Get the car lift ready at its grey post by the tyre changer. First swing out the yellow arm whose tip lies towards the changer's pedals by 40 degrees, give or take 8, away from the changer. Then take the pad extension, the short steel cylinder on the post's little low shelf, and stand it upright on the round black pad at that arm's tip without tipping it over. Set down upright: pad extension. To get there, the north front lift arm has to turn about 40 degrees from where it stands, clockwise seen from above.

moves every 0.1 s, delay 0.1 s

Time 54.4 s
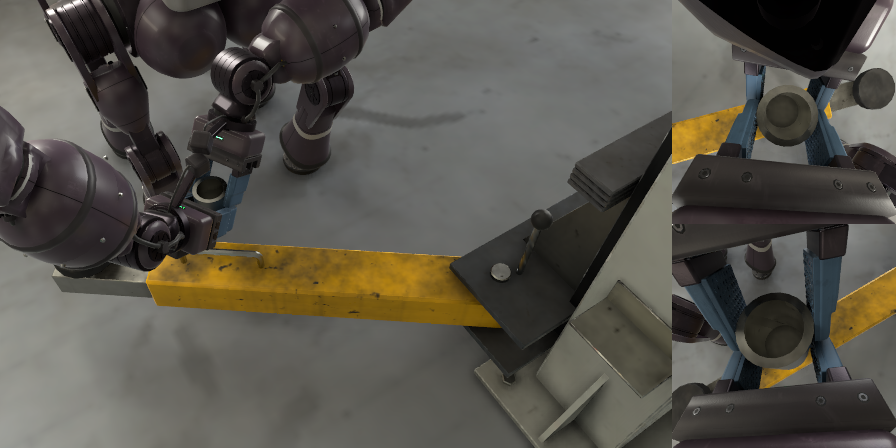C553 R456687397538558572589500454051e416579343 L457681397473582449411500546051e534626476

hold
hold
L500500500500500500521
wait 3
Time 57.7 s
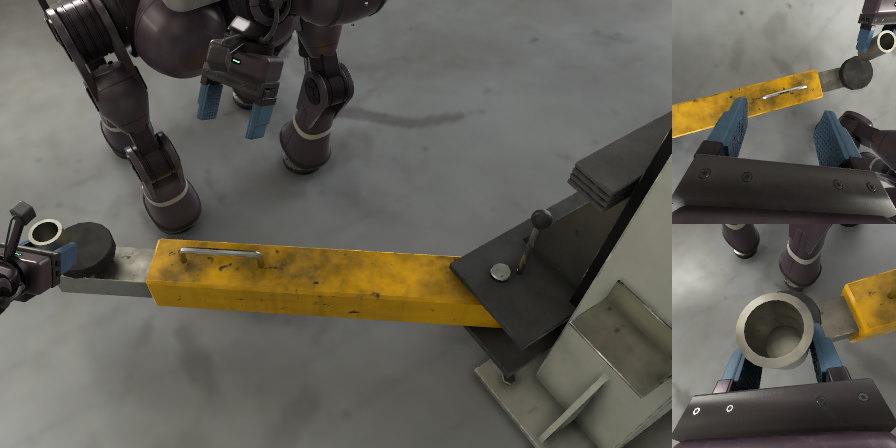C553 R387712395518557580598500478051e388599363 L465659411473582449411500546072e547623485

R500498499
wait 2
R502501508
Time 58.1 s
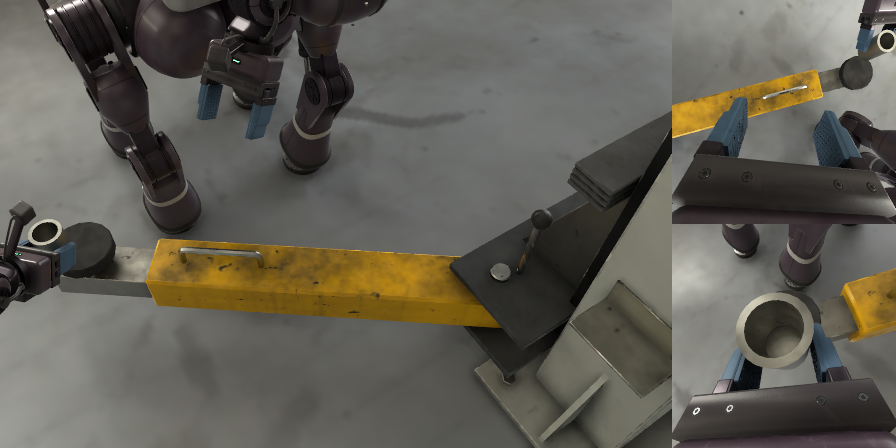C553 R387712395518558580598500478051e388599362 L465659411473582449411500546072e547623485

R503504517
R505507527
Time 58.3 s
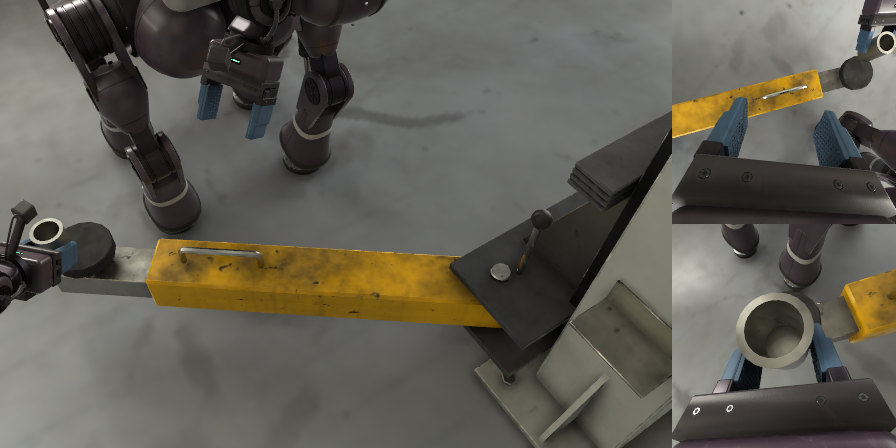C553 R388712397518558580598500478051e388599363 L465659411473582449411500546072e547623485

R505510529
R505513527
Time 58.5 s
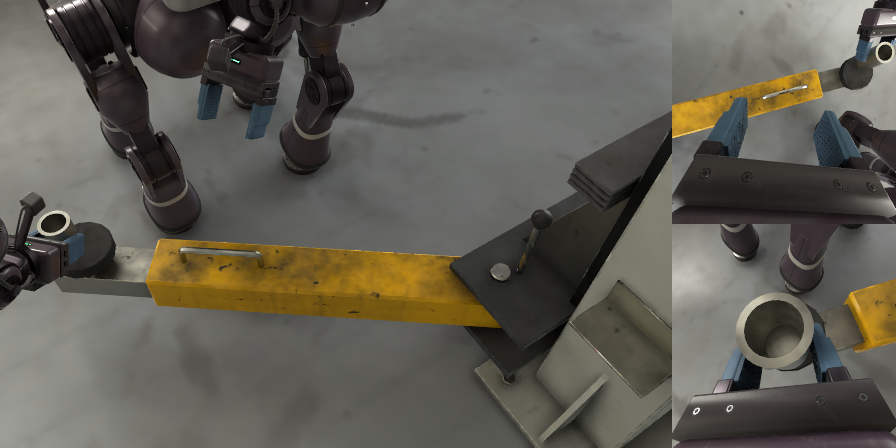C553 R388714402518558580598500478051e388601364 L465659411473582449411500546072e547623485

R504516519
R502515508
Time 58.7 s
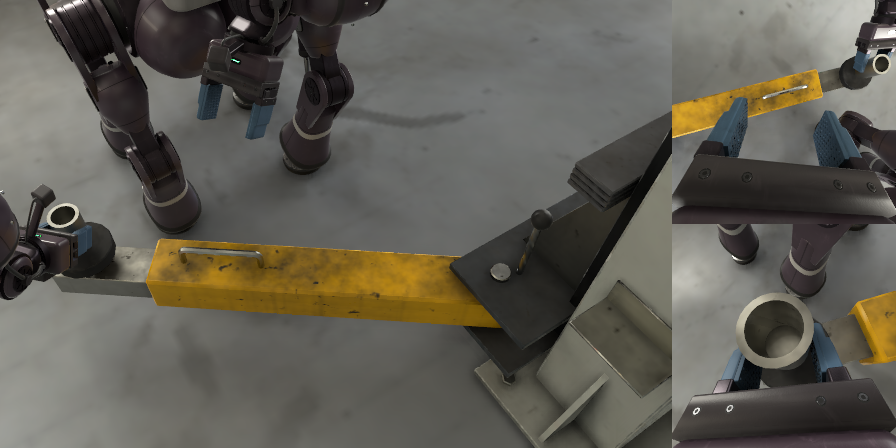C553 R389717408518557580598500478051e388604367 L465659411473582449411500546072e547623485

R501512503
hold
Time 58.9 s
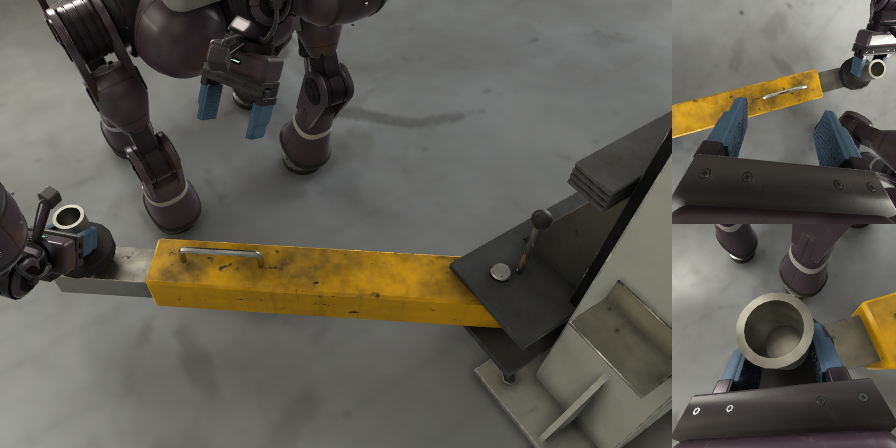C553 R390721409518557580598500478051e389607371 L465659411473582449411500546072e547623485

hold
R500501500
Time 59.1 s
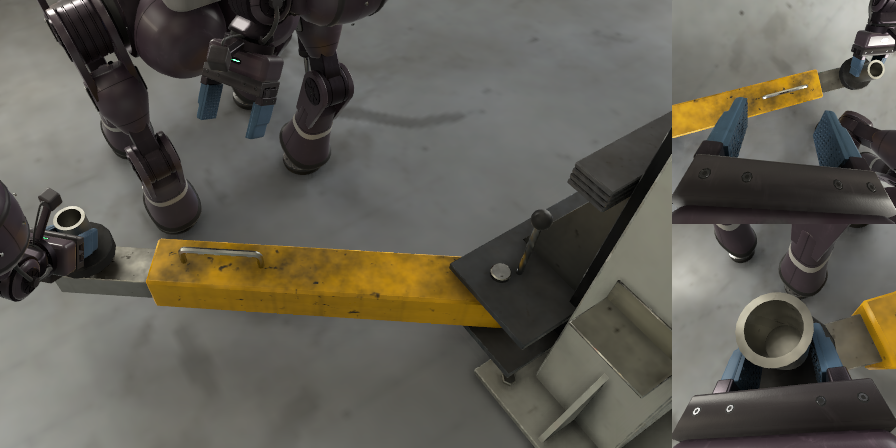C553 R390721409518557580598499478051e390609373 L465659411473582449411500546072e547623485

hold
R500501500500500501521
hold
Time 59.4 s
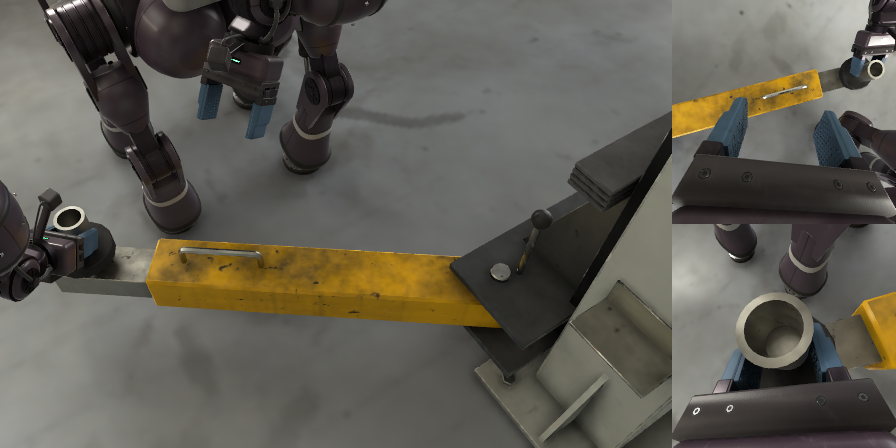C553 R390721409518557580598499478051e390609373 L465659411473582449411500546072e547623485

hold
hold
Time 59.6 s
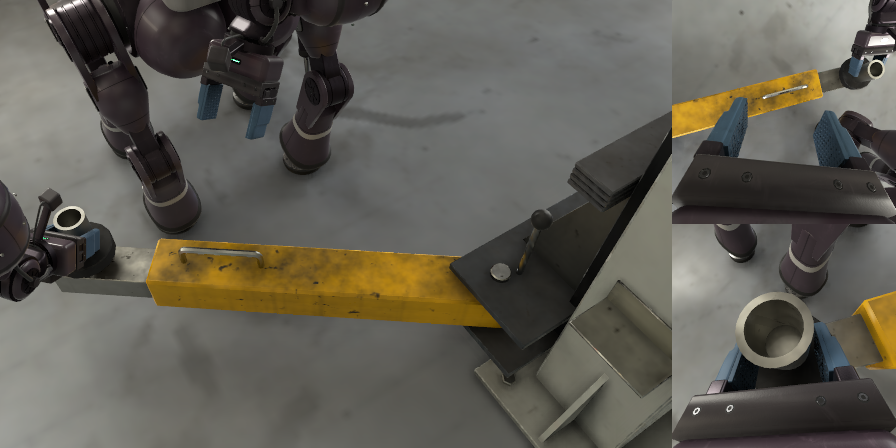C553 R390721409518557580598500478067e390609373 L465659411473582449411500546072e547623485

R500499498
R499492494e501492489
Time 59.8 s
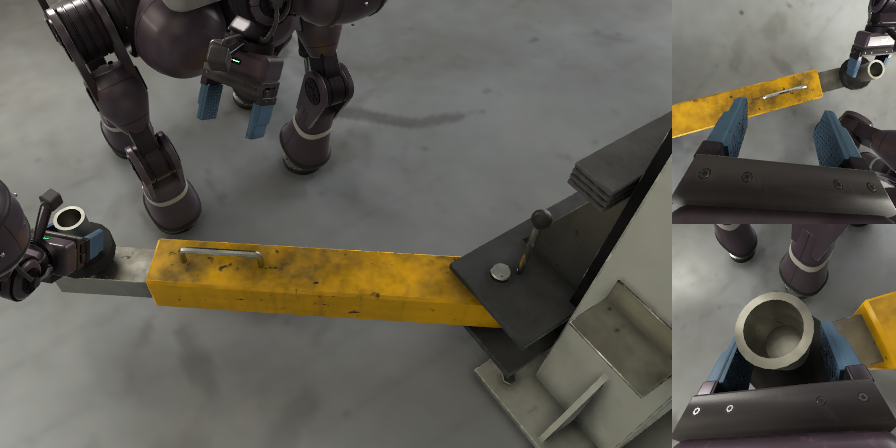C553 R390722409518557580598500478072e390609373 L465659411473582449411500546072e547623485

R497483487
R494473479
